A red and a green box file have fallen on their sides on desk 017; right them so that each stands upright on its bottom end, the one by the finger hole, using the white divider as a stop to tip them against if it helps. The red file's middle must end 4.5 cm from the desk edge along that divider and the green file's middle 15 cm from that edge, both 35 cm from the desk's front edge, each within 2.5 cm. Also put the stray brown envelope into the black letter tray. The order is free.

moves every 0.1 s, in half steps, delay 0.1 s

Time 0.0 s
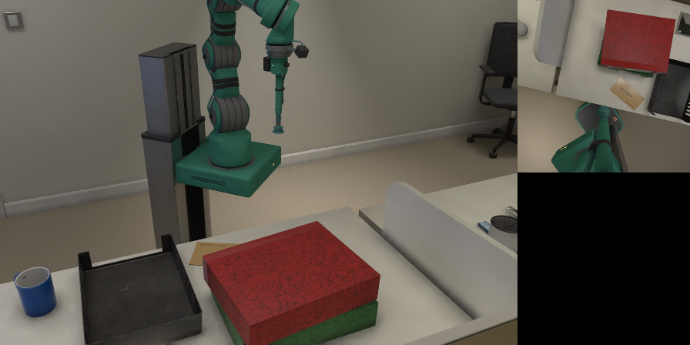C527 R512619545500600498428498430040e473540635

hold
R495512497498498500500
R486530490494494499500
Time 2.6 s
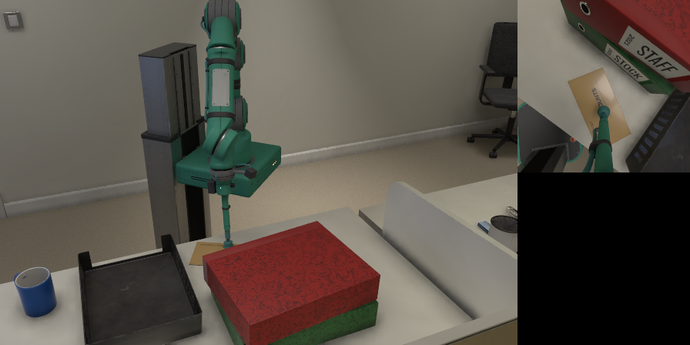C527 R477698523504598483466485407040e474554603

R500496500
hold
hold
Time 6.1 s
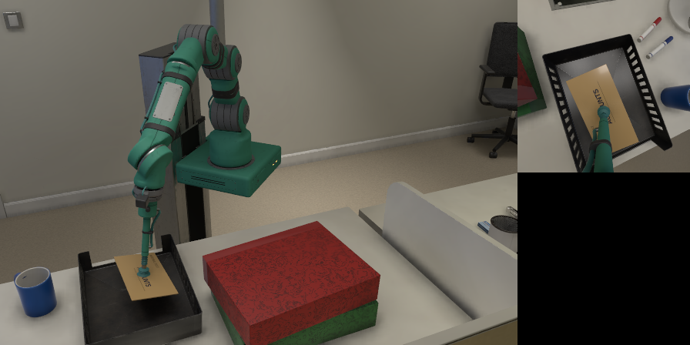C527 R425692482488598483403484482000e458567577

R481558477
R489548485500502502500
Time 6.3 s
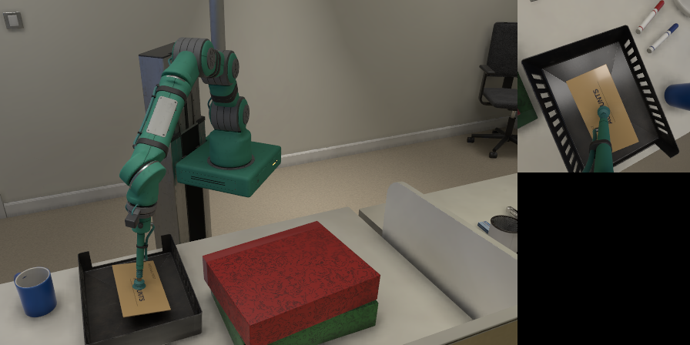C527 R423699479488599489402486487000e455574568

R496534493
R499520496498500501530
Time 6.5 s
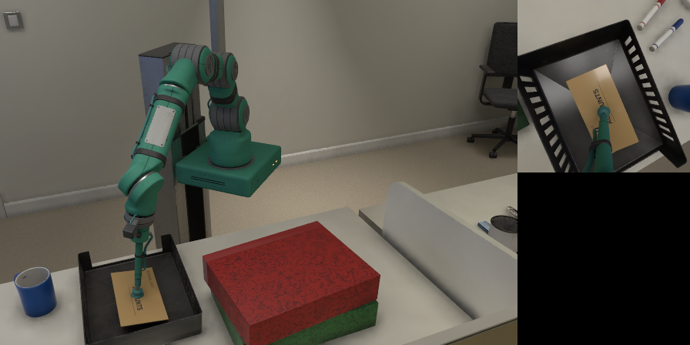C527 R422703478487599489402486487000e454578565

hold
hold
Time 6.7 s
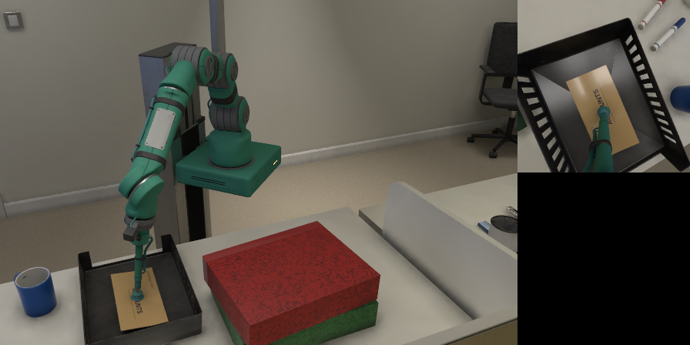C527 R422705477487599489402486487000e454579565

hold
hold
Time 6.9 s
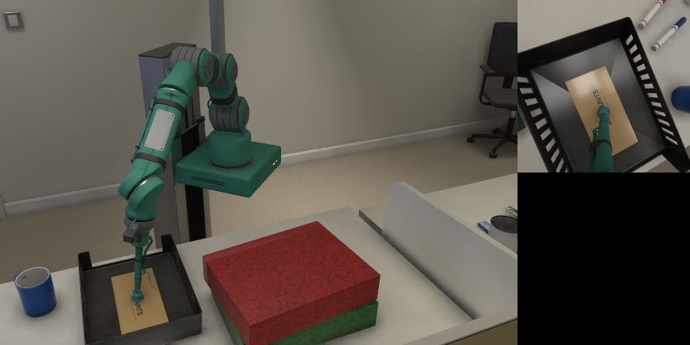C527 R421706477487599489402486487040e454579564

hold
hold
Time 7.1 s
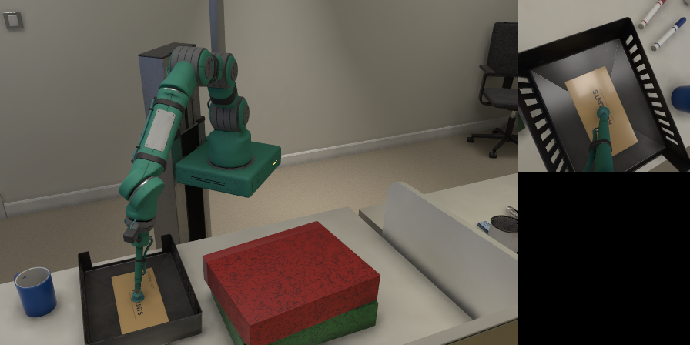C527 R421705477487598488402485487040e454579565

hold
R504478499494496499500
R511456499486494499500
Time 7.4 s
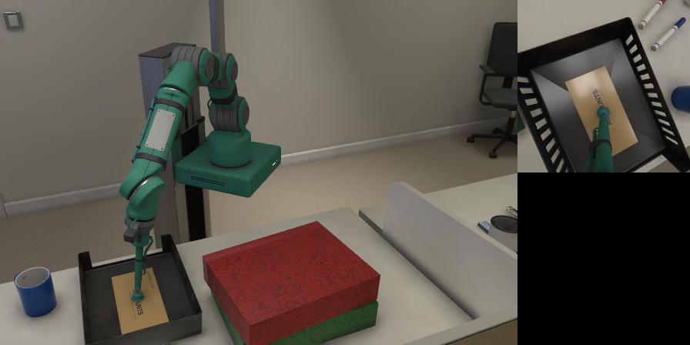C527 R422705477487598488402485487040e454579565

R524438496478492499500
R539432493470490497500
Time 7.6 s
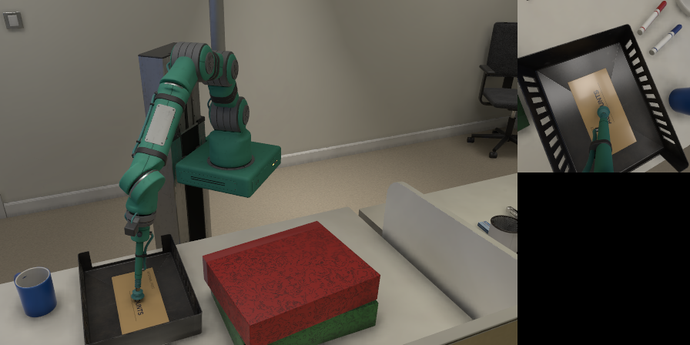C527 R422701477488598483402485485040e455575568

R554424489466488498500
R567420486466488498500
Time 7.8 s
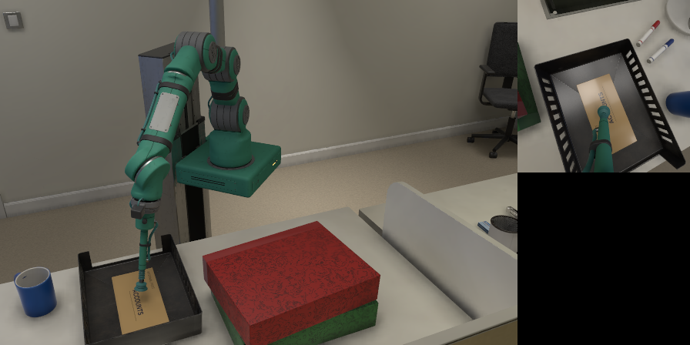C527 R427694476489595472403484483040e457569576

R576422484466486498500
R580428483467486498500
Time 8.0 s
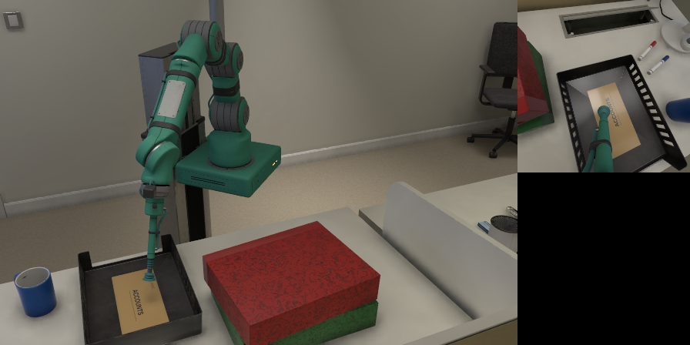C527 R434685474491591459403482481040e461563584

R584432484477486501500
R591438481492486500500
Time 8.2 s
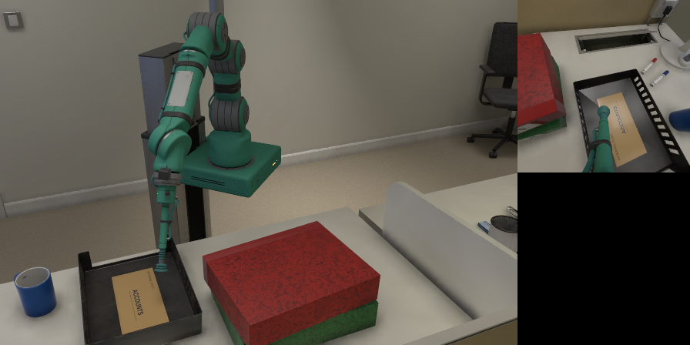C527 R442678473494585448404480479040e464560591

R596446480508488500500
R597454483520488501500
